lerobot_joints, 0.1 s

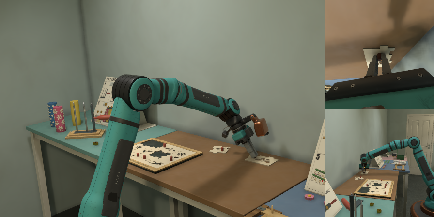R joints -18 21 93 -33 61 88, 863 154 801, 29 -41 -86, 81 59 0, 12. Camera -192 -1254 1466, 40 88 -24, 90 -43 -7
{"j1.pos": -18.4, "j2.pos": 20.8, "j3.pos": 93.0, "j4.pos": -33.4, "j5.pos": 60.8, "j6.pos": 87.8, "grip.pos": 10}

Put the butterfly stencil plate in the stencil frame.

{"j1.pos": -18.5, "j2.pos": 20.7, "j3.pos": 92.7, "j4.pos": -33.2, "j5.pos": 61.2, "j6.pos": 87.6, "grip.pos": 0}
